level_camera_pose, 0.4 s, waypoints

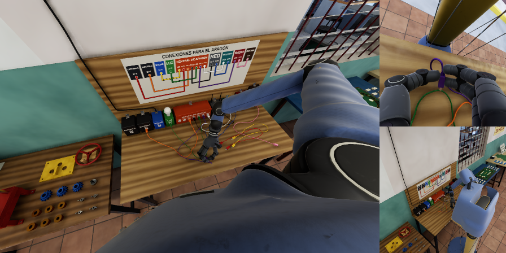R 110 822 309, -19 77 -61, -87 -42 -26, 5, tips 0 -16 158, 15 9 160, -15 13 160. Base. Head -20 54. Camera 878, 0 81 58, 100 0 0
R528705327481577439413458474005t500500500i500500500m500500500 B500500500 E500500

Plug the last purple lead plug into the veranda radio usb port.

R531706330444571457417454532000t500510495i500492496m500492496
